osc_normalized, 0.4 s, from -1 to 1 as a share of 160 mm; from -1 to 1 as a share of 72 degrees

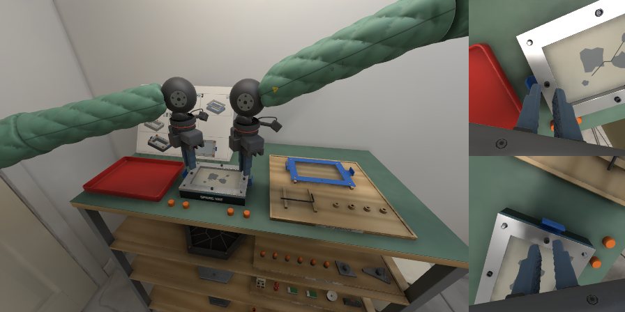R 565 -96 79, 0 0 -100, -95 -31 0, 16. L 616 71 79, 0 0 -100, -79 -62 0, 16. Base. Camera 150 -11 379, 85 -11 -51, -13 -99 0

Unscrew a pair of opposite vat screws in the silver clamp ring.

[0.004, 0.003, -0.057, 0.000, 0.001, -0.003, 0.71, 0.000, -0.003, -0.052, 0.000, 0.000, 0.000, 0.71, 0.000, 0.000, 0.000]
